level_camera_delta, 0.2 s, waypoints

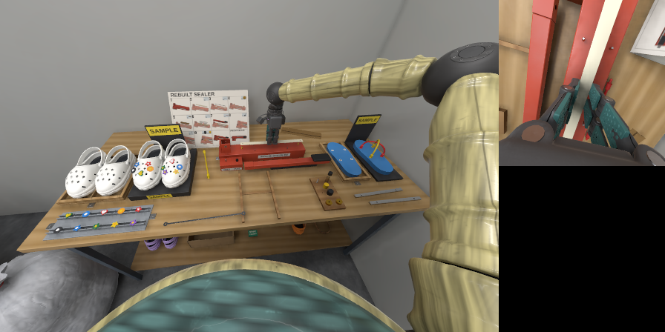R 113 504 689, 0 100 0, -10 0 100, 19. Base. Camera 609, 0 71 70, 100 0 0

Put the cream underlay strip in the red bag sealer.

R499502500500500500494 B500500500
